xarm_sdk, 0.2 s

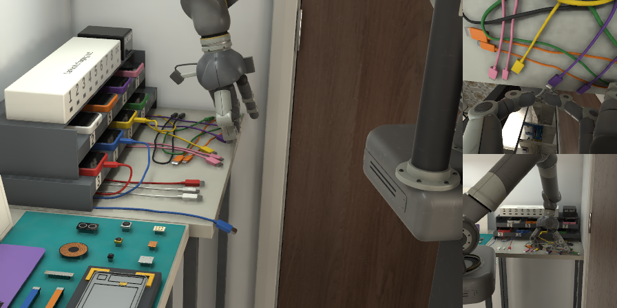R 400 354 875, -18 -20 -96, 95 -30 -11, 14, tips 0 -20 158, 30 126 155, 0 18 160, -30 125 157. Base. Camera -944 607 1415, 90 -17 -39, -16 -99 4
arm.set_servo_cartesian([400.3, 353.6, 874.9, -173.3, 14.1, 74.2])
arm.set_gripper_position(80)
arm.move_thumb(0.0, -19.9, 157.8)
arm.move_index(30.3, 126.5, 155.1)
arm.move_middle(0.0, 17.7, 159.9)
arm.move_ring(-30.3, 124.7, 157.0)
base.move(0.0, 0.0, 0.0)

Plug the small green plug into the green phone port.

arm.set_servo_cartesian([388.5, 354.7, 874.9, -173.0, 14.1, 74.2])
arm.set_gripper_position(81)
arm.move_thumb(0.0, -20.3, 157.7)
arm.move_index(30.3, 132.9, 146.7)
arm.move_middle(0.0, 18.1, 159.7)
arm.move_ring(-30.3, 125.1, 156.7)
